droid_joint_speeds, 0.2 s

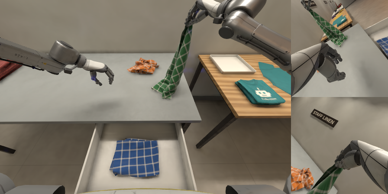R joints 64 67 -44 105 56 -35 35, 780 -221 1196, 55 33 -77, 66 39 64, 0, tips 18 46 136, 25 56 136, 6 54 136, -11 51 131. L joints 111 68 -144 102 11 29 73, 615 234 942, 2 -7 -100, -31 95 -8, 39, tips 14 -23 134, 25 -78 135, 6 -78 135, -11 -79 131. Torso joints 669. Base. Head 0 49. Camera 134 0 1365, 66 0 -75, 0 -100 0

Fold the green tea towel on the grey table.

[0.00, 0.00, 0.00, 0.00, 0.00, 0.00, 0.00, 1.00, 0.000, 0.000, 0.000, 0.000, 0.000, 0.000, 0.000, 0.000, 0.000, 0.000, 0.000, 0.000, 0.00, 0.00, 0.00, 0.00, 0.00, 0.00, 0.00, 0.62, 0.000, 0.000, 0.000, 0.000, 0.000, 0.000, 0.000, 0.000, 0.000, 0.000, 0.000, 0.000, 0.000, 0.000, 0.000, 0.00, 0.00, 0.00]
